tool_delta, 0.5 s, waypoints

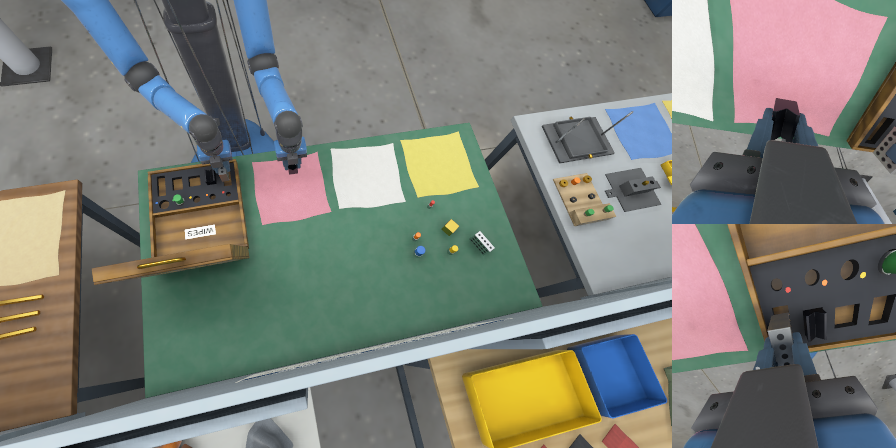R -310 1074 583, 0 100 0, -98 0 -21, 25. L -74 1054 592, 0 100 0, -98 0 -21, 32. Base. Camera 1166, 7 94 34, 100 -7 0

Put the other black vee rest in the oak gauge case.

R500500520500500500475 L500500498500500500469 B500500500
